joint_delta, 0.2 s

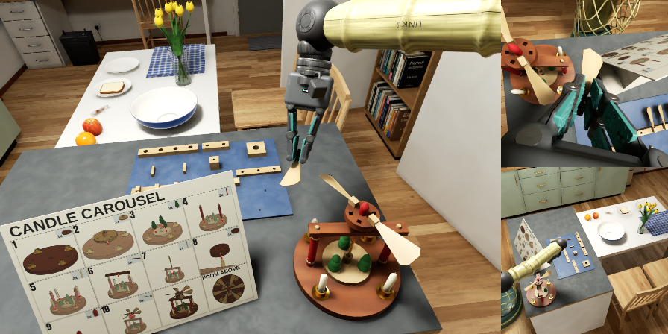R joints 128 56 46 104 133 90 58, 623 -332 291, -44 19 -88, 39 92 1, 11. Torso joints 741. Base. Camera 158 -214 698, 73 -3 -69, -8 -100 -4

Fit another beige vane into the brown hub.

R548565476543493524539497 B500500500
